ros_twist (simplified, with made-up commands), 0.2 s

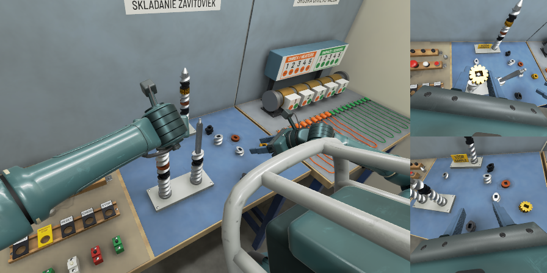R 449 -292 145, 71 29 -64, 38 -93 0, 62. L 490 43 291, 73 -19 -65, -26 -97 -1, 38. Base. Camera 61 175 651, 65 -41 -64, -48 -87 7

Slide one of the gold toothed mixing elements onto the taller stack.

right_twist: {linear: {x: 0.000, y: 0.000, z: 0.000}, angular: {x: 0.00, y: 0.00, z: 0.00}}
right_gripper: {position: 0.062}
left_twist: {linear: {x: 0.001, y: -0.003, z: -0.084}, angular: {x: 0.00, y: 0.00, z: 0.00}}
left_gripper: {position: 0.000}
cmd_vel: {linear: {x: 0.000, y: 0.000}, angular: {z: 0.00}}
